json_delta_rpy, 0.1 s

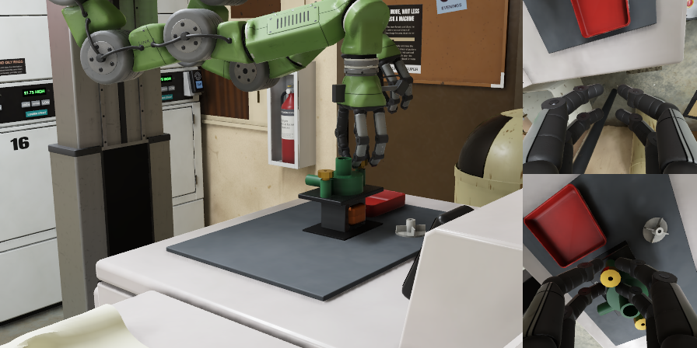R 572 46 126, 0 0 -100, 88 -48 0, 13, tips 18 -15 147, 18 15 146, -18 15 146, -18 -15 146. L 487 283 189, 30 6 -95, -92 27 -27, 16, tips 18 16 147, 18 -16 147, -18 -16 147, -18 16 147. Base. Camera 1282 -985 378, -66 72 -22, 74 68 -2

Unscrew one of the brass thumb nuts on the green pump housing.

{"right": {"grip": 0.08, "thumb": {"thumb_x": 0.0, "thumb_y": 3.1, "thumb_z": 0.0}, "index": {"index_x": 0.0, "index_y": -2.7, "index_z": -0.2}, "middle": {"middle_x": 0.0, "middle_y": -2.1, "middle_z": 0.0}, "ring": {"ring_x": 0.0, "ring_y": 2.1, "ring_z": 0.0}}}
